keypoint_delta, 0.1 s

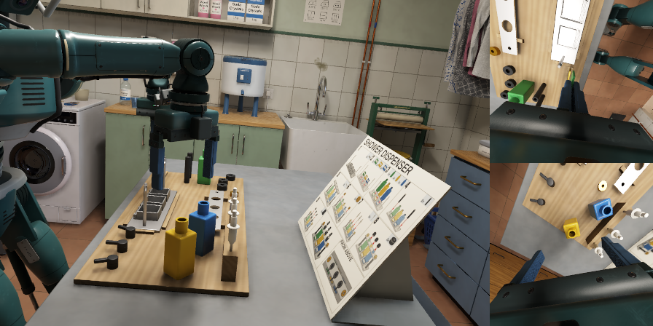R -88 216 669, 0 100 -1, 64 0 77, 110. L -235 257 1113, -1 100 1, -100 -1 -2, 3. Base. Camera 426, 3 26 97, 99 -10 0

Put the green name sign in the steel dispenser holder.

L501534456505499498496499498 B500500500
